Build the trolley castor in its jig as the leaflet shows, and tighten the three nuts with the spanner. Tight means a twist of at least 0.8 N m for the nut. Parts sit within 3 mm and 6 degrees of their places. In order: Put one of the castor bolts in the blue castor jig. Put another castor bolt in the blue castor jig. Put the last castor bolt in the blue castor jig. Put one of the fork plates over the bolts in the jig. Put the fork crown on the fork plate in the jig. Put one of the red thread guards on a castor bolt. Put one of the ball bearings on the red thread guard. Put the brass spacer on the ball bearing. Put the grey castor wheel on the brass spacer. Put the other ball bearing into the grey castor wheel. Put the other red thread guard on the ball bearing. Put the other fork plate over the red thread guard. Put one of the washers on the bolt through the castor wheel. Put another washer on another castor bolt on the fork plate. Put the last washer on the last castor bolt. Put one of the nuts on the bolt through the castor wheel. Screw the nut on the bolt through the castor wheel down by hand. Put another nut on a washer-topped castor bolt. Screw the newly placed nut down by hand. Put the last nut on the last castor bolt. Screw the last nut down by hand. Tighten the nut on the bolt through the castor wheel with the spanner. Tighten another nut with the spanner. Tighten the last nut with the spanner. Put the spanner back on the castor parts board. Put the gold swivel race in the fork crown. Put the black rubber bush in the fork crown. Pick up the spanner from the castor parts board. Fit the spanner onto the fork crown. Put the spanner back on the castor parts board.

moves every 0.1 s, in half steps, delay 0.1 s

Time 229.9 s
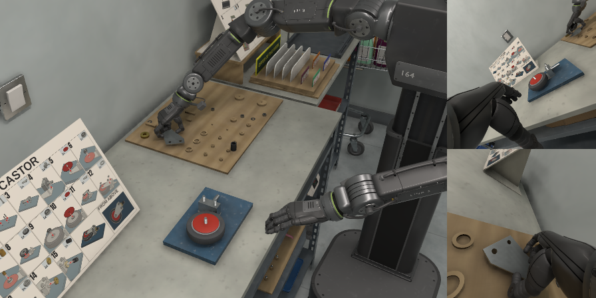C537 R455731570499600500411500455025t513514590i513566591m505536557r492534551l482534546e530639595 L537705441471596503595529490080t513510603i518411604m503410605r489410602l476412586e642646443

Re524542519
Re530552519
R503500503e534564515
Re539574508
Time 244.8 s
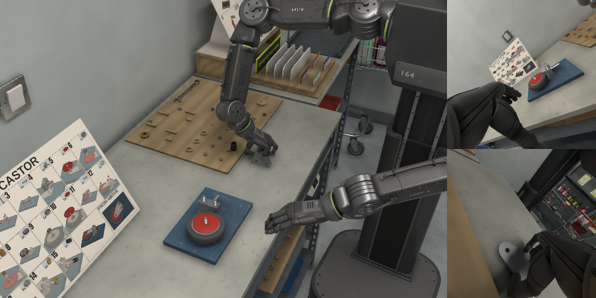C537 R528733547500600501600500498027t513513591i513567591m505538553r492536547l482535543e525633587 L537705441471596503595529490080t513510603i518411604m503410605r489410602l476412586e642646443

R493462477500536500500
R487462474500548500500
R485464468499552501500
R482466468499554501500
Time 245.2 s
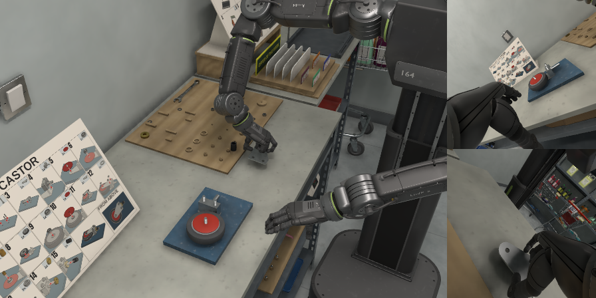C537 R526727543500600501598501480027t513513591i513567592m505538553r492536547l482535543e526630590 L537705441471596503595529490080t513510603i518411604m503410605r489410602l476412586e642646443

R482468465500554500500
R482468465500554500500
R484468464499554499500
R483468462499554501500
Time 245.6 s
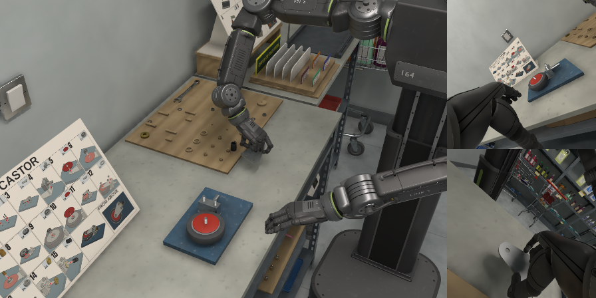C537 R523722537500600501586501449027t513513591i513567592m505538553r492536547l482535543e528627593 L537705441471596503595529490080t513510603i518411604m503410605r489410602l476412586e642646443

R483470462499554501500
R483474459499554501500
R481476458499554501500
R481478458499554501500
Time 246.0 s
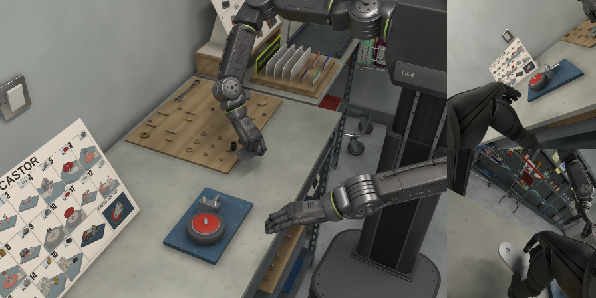C537 R519717530500600501564501423027t513513591i513567592m505538553r492536547l482535543e529625596 L537705441471596503595529490080t513510603i518411604m503410605r489410602l476412586e642646443

R481482458497554500500
R480486456497554500500
R479490458499554501500
R477492456500554500500
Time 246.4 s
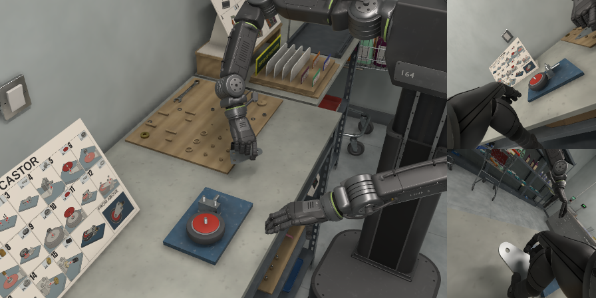C537 R515714523500600501536501407027t513513591i513567592m505538553r492536547l482535543e529625596 L537705441471596503595529490080t513510603i518411604m503410605r489410602l476412586e642646443

R477492453499554501500
R477492453499554501500
R477492453500554503500
R479494455500554503500
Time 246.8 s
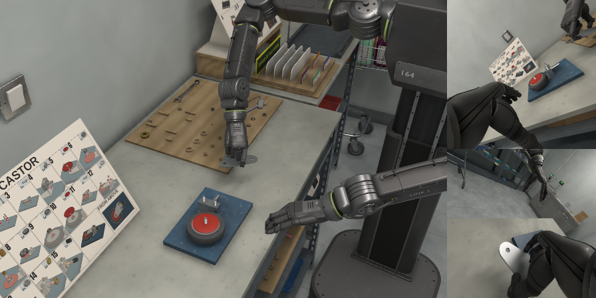C537 R511713515501600501503501400027t513513591i513567592m505538553r492536547l482535543e528626594 L537705441471596503595529490080t513510603i518411604m503410605r489410602l476412586e642646443

R479496455500554503500
R479498455499554501500
R477498453499554501500e481516461
R477496453500554503500e482516455
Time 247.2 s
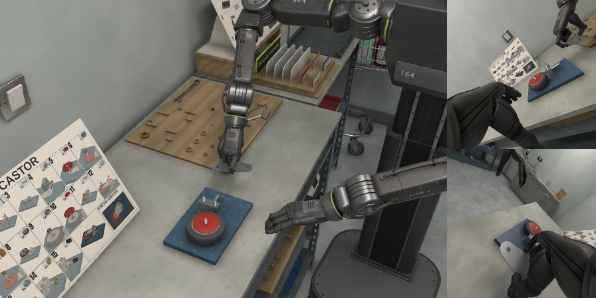C537 R507713507501600501470501405026t513513591i513567592m505538553r492536547l482535543e526628590 L537705441471596503595529490080t513510603i518411604m503410605r489410602l476412586e642646443

R476494452498556504500e482516452
R477494453500556506500e482520446
R477494453501556504500t501507499i501493499
R477494456500554503500t501505499i500496499
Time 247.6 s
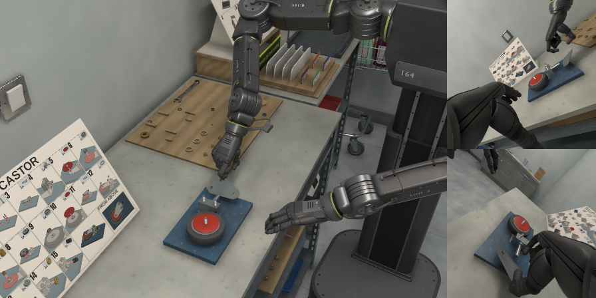C537 R503712498501600500440501420015t513520589i514559589m505538553r492536547l482535543e523631582 L537705441471596503595529490080t513510603i518411604m503410605r489410602l476412586e642646443

R509498510500488500500t501497501i500498502m500499509r500498509l501497507
Rt501499501i500498502
Rt500501502i500497502
Rt500503501i500496501r500500502l500500502
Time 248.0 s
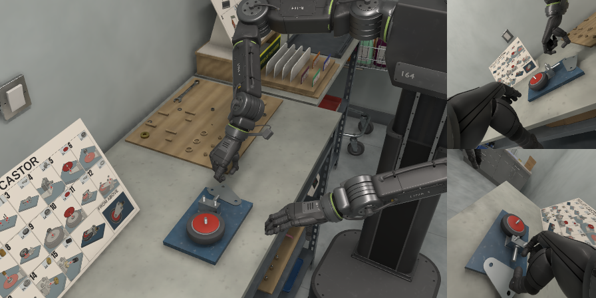C537 R502712496501600500435501424012t514521590i515555591m505536560r492534554l482533548e523632581 L537706441471596503595529490080t513510603i518411604m503410605r489410602l476412586e642646443

Rt500504500i500495500m500500501
R501500499t500504500i500495500
Ri501495500
Rt500503500i501495500
